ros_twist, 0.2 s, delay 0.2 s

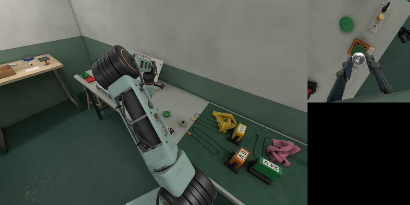R 568 -103 133, 0 -1 -100, -94 34 -1, 40. Base. Camera -2 103 691, 69 -28 -66, -38 -92 0

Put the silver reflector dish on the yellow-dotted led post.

twist: {linear: {x: 0.004, y: -0.002, z: -0.060}, angular: {x: 0.00, y: 0.00, z: 0.00}}
gripper: {position: 0.035}
cmd_vel: {linear: {x: 0.000, y: 0.000}, angular: {z: 0.00}}
